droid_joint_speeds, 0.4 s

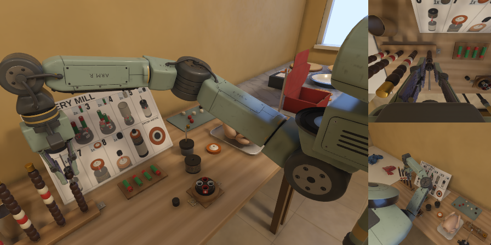R joints -5 112 -84 74 -70 101 -99, 639 406 167, 0 0 -100, 1 -100 0, 18. Torso joints 579. Base. Camera 153 421 510, 67 -55 -50, -65 -75 -5

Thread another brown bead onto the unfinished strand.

[0.02, -0.05, -0.03, 0.07, -0.03, -0.06, 0.03, 0.77, 0.000, 0.000, 0.000, 0.000]
